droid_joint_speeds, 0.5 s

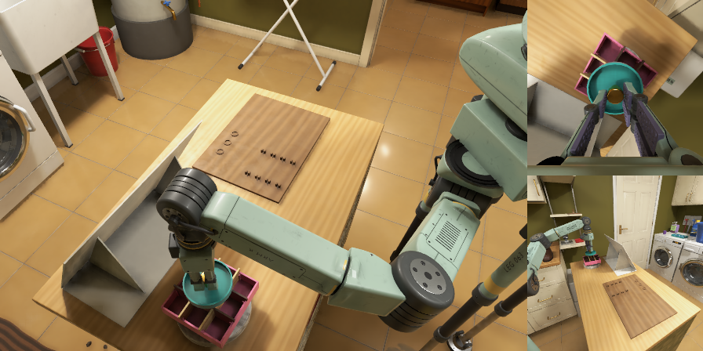R joints -41 107 77 76 77 106 155, 798 13 170, 0 0 -100, 22 97 0, 25. Torso joints 598. Base. Camera 792 363 861, -19 -62 -76, -96 29 0

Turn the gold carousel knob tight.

[0.01, -0.01, -0.01, 0.00, 0.01, 0.01, 0.23, 0.70, 0.000, 0.000, 0.000, 0.000]
